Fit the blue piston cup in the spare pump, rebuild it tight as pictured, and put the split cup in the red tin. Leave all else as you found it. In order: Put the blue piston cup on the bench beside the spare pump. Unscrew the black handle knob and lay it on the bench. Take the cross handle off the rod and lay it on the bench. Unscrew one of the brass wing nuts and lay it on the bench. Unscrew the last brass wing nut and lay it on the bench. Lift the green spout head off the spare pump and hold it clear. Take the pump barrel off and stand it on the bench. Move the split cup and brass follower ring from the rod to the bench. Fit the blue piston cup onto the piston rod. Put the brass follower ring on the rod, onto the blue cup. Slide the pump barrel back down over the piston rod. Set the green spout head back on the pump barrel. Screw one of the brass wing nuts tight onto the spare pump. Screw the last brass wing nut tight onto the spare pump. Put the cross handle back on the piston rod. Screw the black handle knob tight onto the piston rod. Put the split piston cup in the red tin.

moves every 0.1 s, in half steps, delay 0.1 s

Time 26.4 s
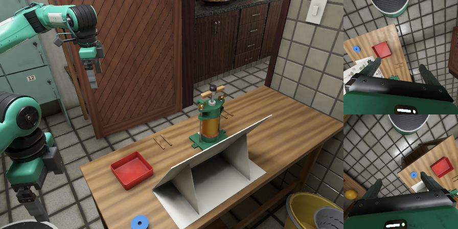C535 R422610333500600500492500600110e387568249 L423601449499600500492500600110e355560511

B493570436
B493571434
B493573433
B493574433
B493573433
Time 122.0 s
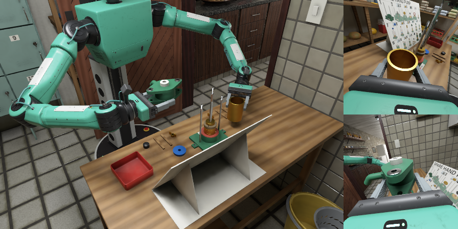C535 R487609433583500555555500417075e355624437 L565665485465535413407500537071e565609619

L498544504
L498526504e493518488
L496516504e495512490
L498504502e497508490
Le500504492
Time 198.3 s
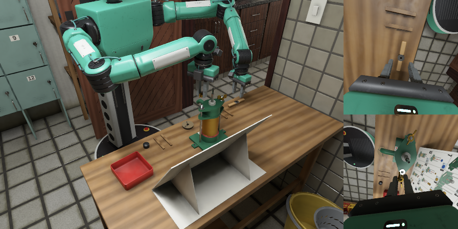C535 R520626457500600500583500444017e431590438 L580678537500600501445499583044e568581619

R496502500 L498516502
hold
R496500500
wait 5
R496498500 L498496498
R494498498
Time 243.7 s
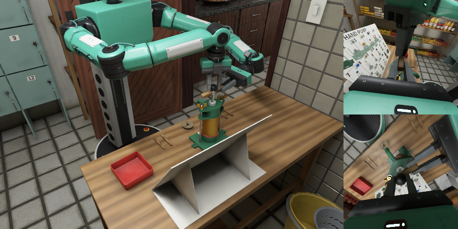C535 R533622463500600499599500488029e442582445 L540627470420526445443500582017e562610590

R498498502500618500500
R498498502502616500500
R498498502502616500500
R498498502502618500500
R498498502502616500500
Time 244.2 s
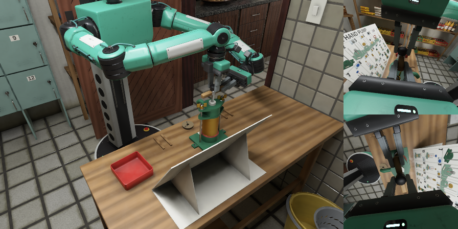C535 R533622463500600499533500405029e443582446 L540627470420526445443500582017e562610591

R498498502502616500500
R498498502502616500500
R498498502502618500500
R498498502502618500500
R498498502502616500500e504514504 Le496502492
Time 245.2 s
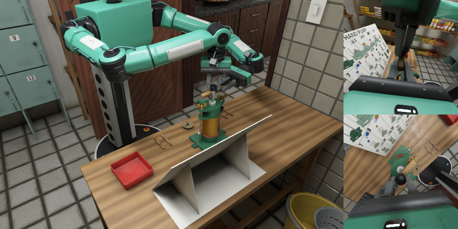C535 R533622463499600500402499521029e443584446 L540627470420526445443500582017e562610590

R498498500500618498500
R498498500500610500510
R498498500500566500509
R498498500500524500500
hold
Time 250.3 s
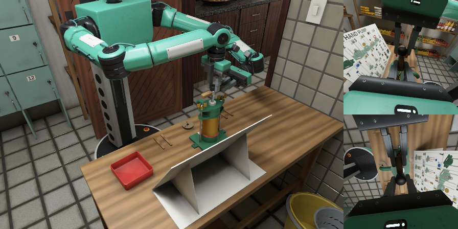C535 R533622463500600500553500415028e443582446 L540627470420526445443500582017e562610590

R498498500500616500500
R498498500502616500500
R498498500502616500500e506512504
R498498502500616500500
R498498502500618500500
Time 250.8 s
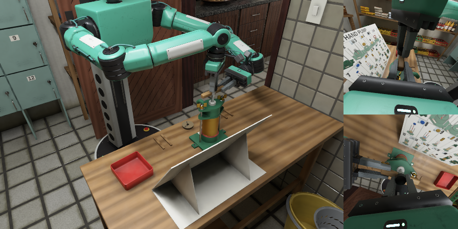C535 R532622463499600500448500415028e443583446 L540627470420526445443500582017e562610590

R498498500500618500500
R498498500500616500500
R498498500500616500500
R498498500500616500500
R498498500500618500500
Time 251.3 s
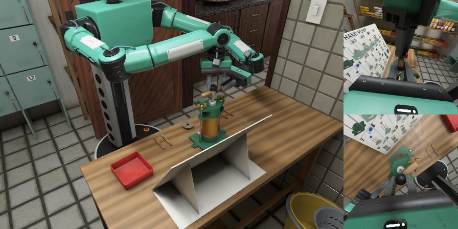C535 R533622463500600500400500509028e443584446 L540627470420526445443500582017e562610590

R498498500500618500500
R498498500500608500510e502512504
R498498500500566500500
R496498500500524500500
R496498500
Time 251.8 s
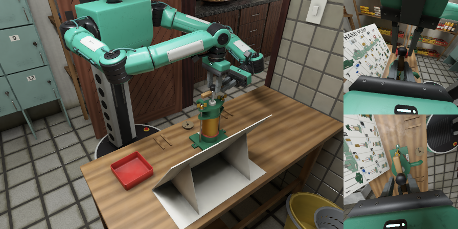C535 R533622463500600500450500587038e443586446 L540627470420526445443500582017e562610590

R496498500500492498500
R498498500500450498500
R498498500500408500500
R496496502500392500500
R496498502500388500500
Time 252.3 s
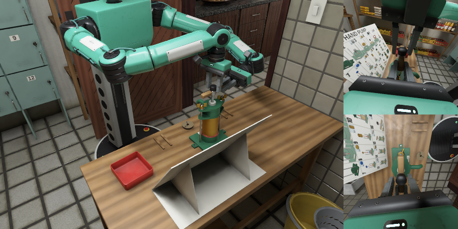C535 R533622463500600500424500565038e443585446 L540627470420526445443500582017e562610590

R496498500500388498500
R498498500500388498500
R496498500500388500500
R496498500500386500500
R498498500500386498500
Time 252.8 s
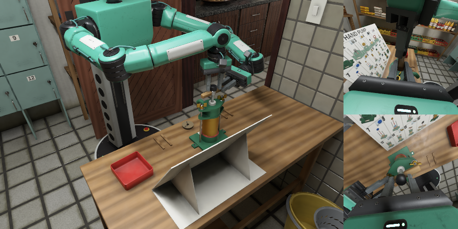C535 R533622463499600501407500464038e443584446 L540627470420526445443500582017e562610590

R498498500500388498500
R496498500500388498500
R496498500500388500500
R496498500500388500500
R498498502500388498500
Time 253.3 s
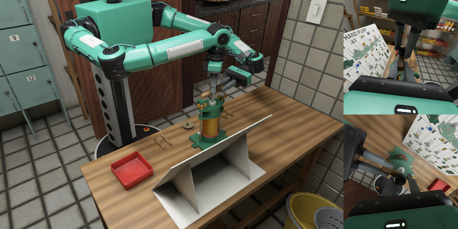C535 R533622463499600500487500401038e443582446 L540627470420526445443500582017e562610590

R498498500500388498500
R496498500500388500500
R496498500500386500500
R498498500500386500500
R498498500500388500500
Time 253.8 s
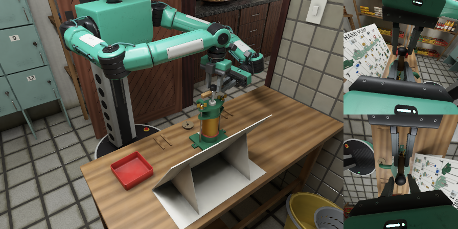C535 R533622463500600500581500442038e442581446 L540627470420526445443500582017e562610590

R496498502500388498500
R496498500500388498500
R496498500500386500500
R498498500500388500500
R498498500500396500482
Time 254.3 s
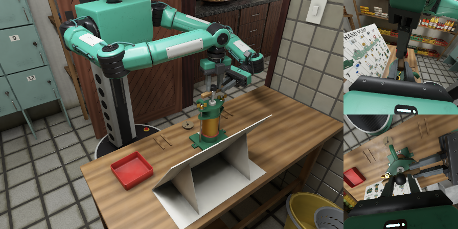C535 R533622463500600500590500544038e442581445 L540627470420526445443500582017e562610590

R498496500500436500500
R496496502500478500500
hold
hold
hold
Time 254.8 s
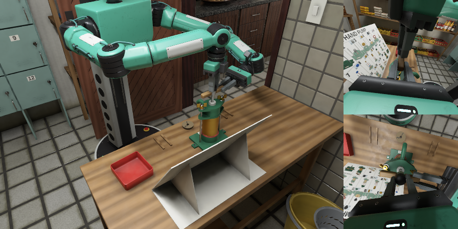C535 R533622463500600500558500582029e442580445 L540627470420526446444500583017e562610590

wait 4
R496494500500544500500
R496496500500588500500e506508504
R498496502500602500500
R498496502500602500500
R496496502500602500500
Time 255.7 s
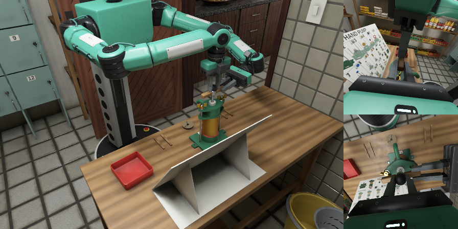C535 R533622463500600500591500542029e442581445 L540627470420526445443500582017e562609590

R496496502500604500500
R498496500500604500500
R498496500500602500500
R498496502500604500500
R498496502500604500500
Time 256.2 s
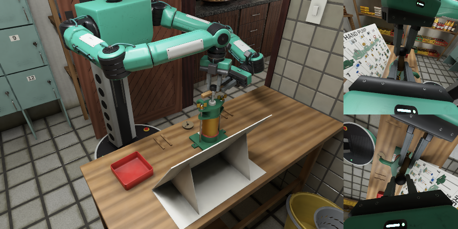C535 R533622463499600500585500447029e442582446 L540627470420526445443500582017e562610590

R498496502500602500500
R498496502500598500500
R498496502500580500500
R498496502500560500500
R498496500500550500500
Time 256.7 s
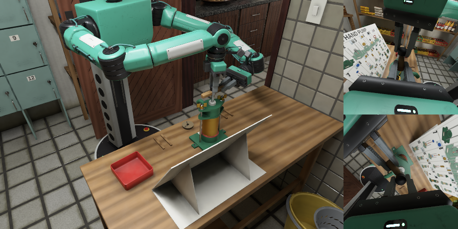C535 R532622463499600500511500401029e442582446 L540627470420526445443499582017e562610590

R498496500500548500500
R498496500500548500500
R498496500500548500500
R498496500500548500500
R498496500500550500500
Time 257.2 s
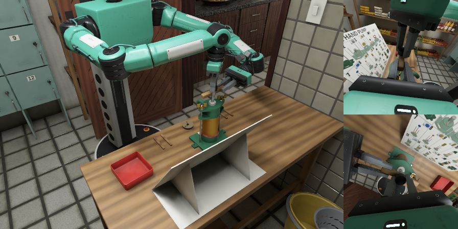C535 R532622463499600500464500407029e443583446 L540627470420526445443499582017e562610590

R498496500500550498500
R498494500500548498500
R498494500500548500500
R500494500500548500500
R498494500500548498500
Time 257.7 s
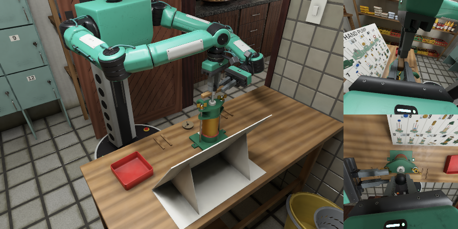C535 R532622464499600500426500433029e443583446 L540627470420526446444499583017e562610590

R498494500500548498500
R498494498500536500500
R496498500500496500500 L496498500500500500500
hold
hold
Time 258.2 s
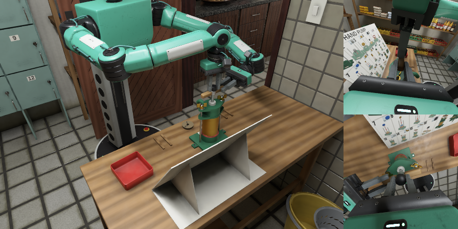C535 R532622463500600501410500456028e442583445 L540627470420526446444499583017e562610590

hold
hold
L498498502500502500525
hold
L496496500
hold
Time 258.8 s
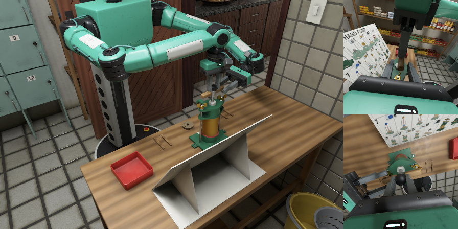C535 R532622463500600500412500453028e442583446 L540627470420526446444499583042e562610590

L498496500
L506494508
R496498502500500500515 L515492513
L527488520
R498496500 L536486528500498498500
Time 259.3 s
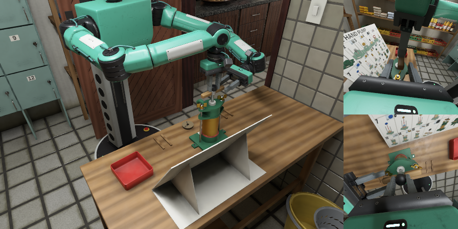C535 R532622464500600500412500453028e442583445 L542626471420526446444499583042e562609591

R498478500 L545480545504490494500
R498456502500500500530 L552476567509478487500
R492452508498500498500 L549474585517462481500
R487462515 L540478594523452477500e516430643
R477488523496502496500 L534478596529446478500
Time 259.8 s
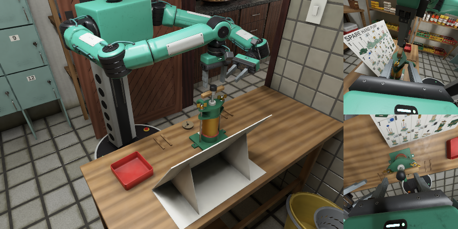C535 R532616464500600500412500453073e443580446 L555622486433537436431499572042e566602611

R468520534492502496500 L532478596531446480500
R459548546488502495500 L529480590531448484500
R455560557486502493500 L527480585529452488500
R450566563488502493500 L520484567524464493500
R450566565488502493500 L515490545516476497500
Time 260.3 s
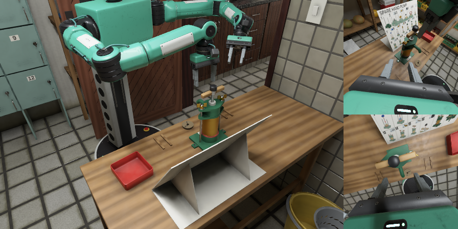C535 R524623475505599490411500454073e438583442 L564616512477565427405499530042e564581644

R451570561486502493500 L507496522510488499500
R455576555484504493500
R459584546481504491500
R462588538479504491500 L496498500
R468592530479504491500
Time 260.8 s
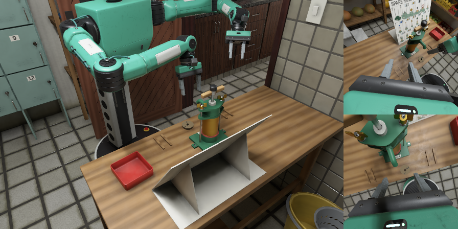C535 R512644491512596474410500457073e437593442 L567615518486571431402499519042e562579648

R475596521477504489500
R481594511479502491500
R486586505484502493500
R494566496490502495500
R499542490
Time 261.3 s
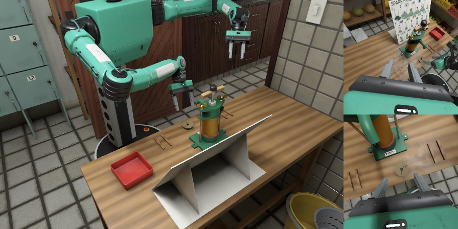C535 R506670496519588456408499460073e440606448 L566615518486571431402499519042e562579648

R500520492498500500500
R498506496
hold
hold
hold
hold
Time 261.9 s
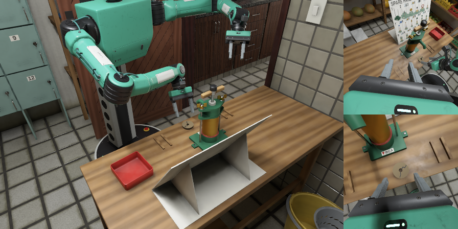C535 R506676494519587454408499460073e440609448 L566615518486571431402499519042e562579648

hold
R500498498 L496498498
hold
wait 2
R501514490500500498500
R505528480
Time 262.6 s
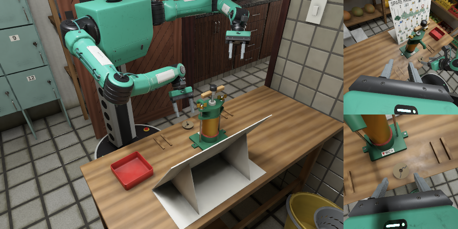C535 R506676494519587454408499460073e440609448 L566615518486571431402499519042e563579648

R505530478502500498500
R505526480
R503524484
R503522488e498504500
R503520490e502502502
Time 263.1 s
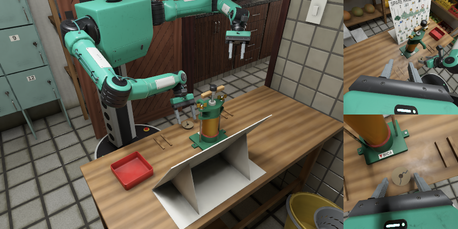C535 R508684488520587454408500460073e437612448 L566615518486571431402499519042e563579648

R503516490
L496496500
R498500498 L496496500
R496498500500500500472
hold
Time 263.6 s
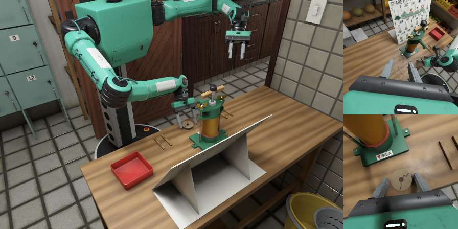C535 R509688486520587454408500460073e437613448 L566615518486571431402499519042e562579648

hold
hold
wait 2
R496474496
R491452490
R474452471
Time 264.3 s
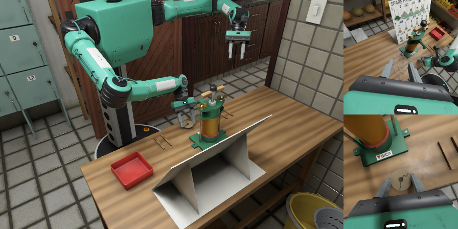C535 R509686486520587454408500460057e437612447 L566615518486571431402499519042e562579648

R455464451
R440474429
R431482420e413468447
R427486416e405468451
R427484414e399472458
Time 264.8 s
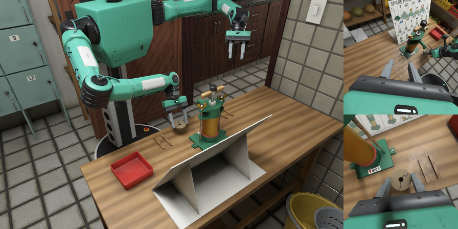C535 R497677471520587455408501460057e421604435 L566615518486571431402499519042e562579648

R427486414e398470464
R427486414e396472472
R427486414e393472478
R427486414e393474486
R427486414e395476494
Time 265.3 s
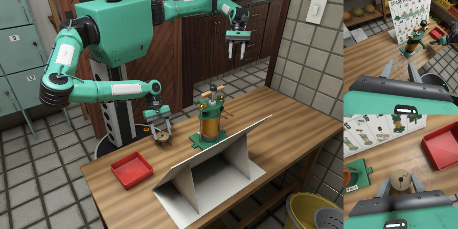C535 R477673448520587455408501460057e391596426 L566615518486571431402499519042e562579648

R425486416e394476500
R427486414e396476506
R429486416e405478512
R433490424498500500500e419484515
R444498437e435488514
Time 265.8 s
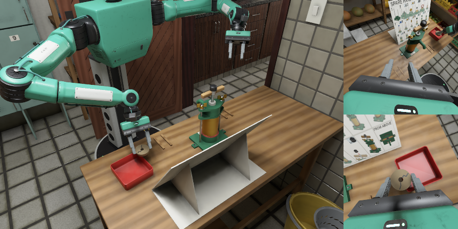C535 R457670424520587455408501460057e362589427 L566615518486571431402499519042e562579648

R464512460
R483520481
R494514494
hold
hold
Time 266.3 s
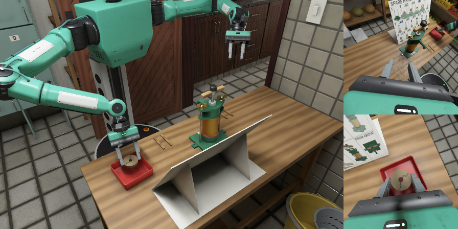C535 R448673414520587454408500460057e352589429 L566615518486571431402499519042e563579648

hold
hold
hold
R502498502
hold
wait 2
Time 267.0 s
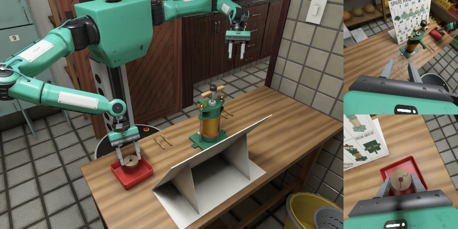C535 R449673414520587454408500460057e353589429 L566615518486571431402499519042e563579648

R500524500
R500550500
R500556500
R498548500
R498536504
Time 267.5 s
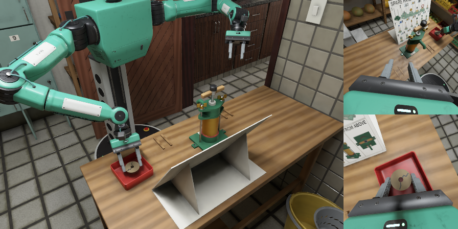C535 R449683413520587454408500460057e355593428 L566615518486571431402499519042e562579648

R498522504e514506497
R498508502
hold
hold
hold
R498502500502500500510
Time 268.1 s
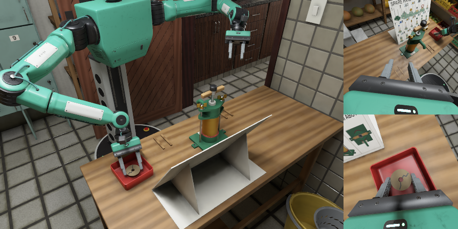C535 R449687414520586454408500460057e357594428 L566615518486571431402499519042e563579648

R498498502
R494482508
R491462519
R488446529
R484434535498502500500
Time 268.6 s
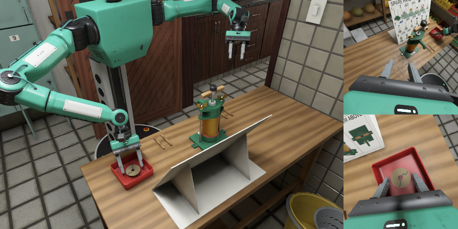C535 R448683415520587454408501460067e355593429 L566615517486571431402499519042e563579648

R478428539494516498500e484482503
R472428542490532497500e500482498
R464434542484552497500
R458444542478568499500
R458448540476572501500
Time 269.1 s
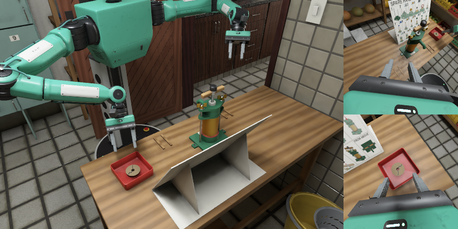C535 R441665426510582444401501483067e353589429 L566615518486571431402499519042e563579648

R460452538478566503500e575512486
R470464532482552503500e563506488
R479476521488534503500e548498493
R489490511494516502500e528496496
R494496504498506502500e514494497
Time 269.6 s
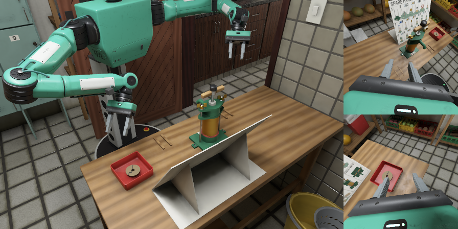C535 R432654435477571434406501534067e368591426 L566615518486571431402499519042e563579648

Re508498500
hold
hold
hold
hold
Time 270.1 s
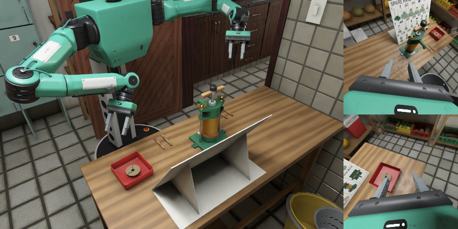C535 R432653436474570434407501537067e370590426 L566615518486571431402499519042e562579648

R498500500
hold
hold
hold
hold
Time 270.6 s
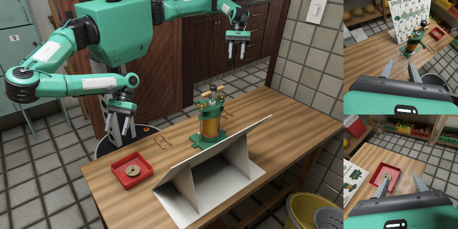C535 R432654436474571434407500537067e370590426 L566615518486571431402499519042e562579648

done
